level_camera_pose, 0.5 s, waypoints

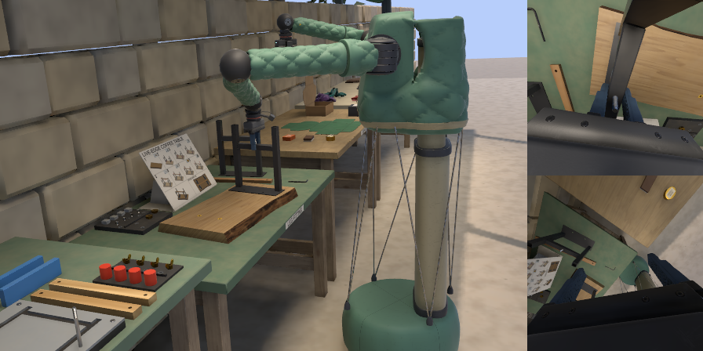R 112 200 2929, -1 100 0, 91 0 41, 110. L -68 528 2382, 0 100 0, -50 0 -87, 25. Base. Camera 1491, -2 27 96, 100 6 0
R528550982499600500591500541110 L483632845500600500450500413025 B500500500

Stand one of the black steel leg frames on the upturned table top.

L483633845500600500450500413060
